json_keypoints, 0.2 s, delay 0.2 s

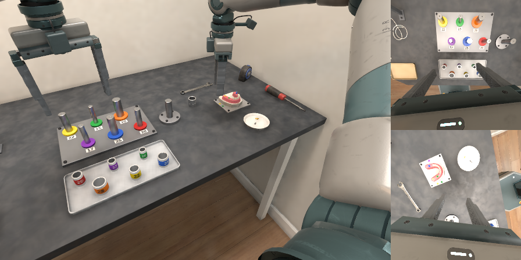R 586 -538 136, -1 0 -100, -78 62 1, 67. L 642 -120 222, 0 0 -100, 0 -100 0, 128. Camera 121 -57 498, 59 -48 -64, -63 -78 0
{"right": {"points": [587.3, -538.1, 255.5, 619.9, -565.0, 135.1, 551.7, -511.0, 136.0]}, "left": {"points": [642.1, -120.4, 341.7, 642.2, -194.1, 221.5, 641.9, -46.1, 221.9]}}

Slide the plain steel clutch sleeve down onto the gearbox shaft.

{"right": {"points": [690.8, -524.8, 228.9, 730.1, -529.9, 108.8, 650.7, -519.5, 109.0]}, "left": {"points": [642.0, -120.2, 341.7, 642.1, -194.0, 221.6, 641.8, -46.0, 221.8]}}
